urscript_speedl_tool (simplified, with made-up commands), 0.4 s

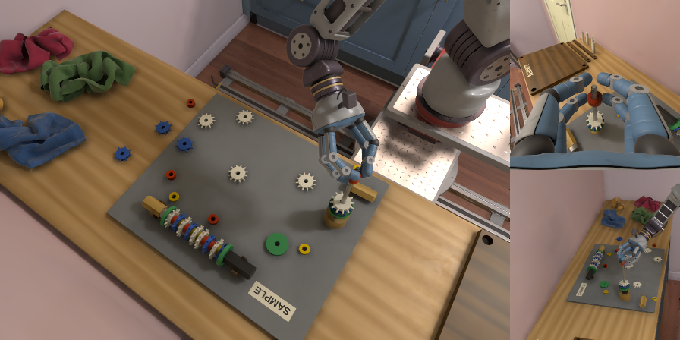R 168 590 309, 30 42 -86, -94 -1 -33, 5, tips 18 -11 146, 18 10 145, -18 17 147, -18 -19 148. Base. Camera 853, -3 88 47, 100 4 0

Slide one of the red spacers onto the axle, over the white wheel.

speedl(in_tool([-0.182, -0.001, 0.086, 0.00, 0.00, 0.00]), a=5)
rq_move(244)
set_thumb([0.000, 0.000, 0.000])
set_index([0.000, 0.000, 0.000])
set_middle([0.000, 0.000, 0.000])
set_ring([0.000, 0.000, 0.000])
set_base([0.000, 0.000, 0.000])
